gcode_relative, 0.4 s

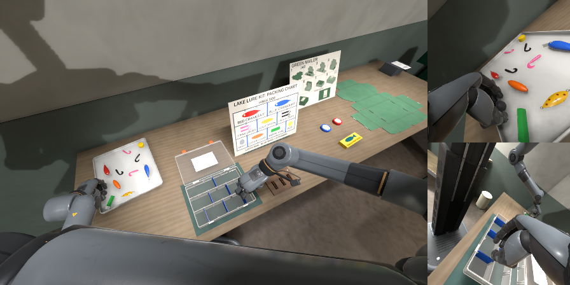R 334 -105 107, -6 5 -100, -50 86 7, 14, tips 16 32 123, 25 63 125, 6 62 124, -13 40 66. L 295 538 21, 3 2 -100, -87 -50 -4, 30, tips 17 -24 124, 26 -70 125, 6 -70 124, -13 -40 67. Base. Head 6 54. Camera 122 6 729, 58 6 -81, 10 -99 0

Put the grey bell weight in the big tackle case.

T1 G91 G1 X0.0 Y0.0 Z0.0 A0.0 B0.0 C0.0 S14.1
T2 G91 G1 X0.3 Y-0.1 Z2.4 A0.0 B0.0 C0.0 S18.6
T2 M100 (thumb) -0.3 -7.3 0.6
T2 M100 (index) -0.1 6.3 -0.2
T2 M100 (middle) 0.0 6.2 -0.7
